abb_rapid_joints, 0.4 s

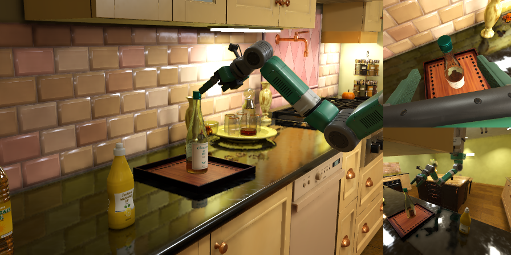R joints 40 50 -38 98 16 -81 -159, 688 -155 321, 82 -18 -54, -22 -98 0, 100. Torso joints 271. Camera -108 1158 491, 55 -81 -20, -83 -56 0
MoveAbsJ [39.7,50.5,-37.7,97.5,15.8,-81.1,-158.7], vmax, fine, tool0;
g_MoveTo 100.0;
Set_torso [270.8];

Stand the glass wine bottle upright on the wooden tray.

Stop;
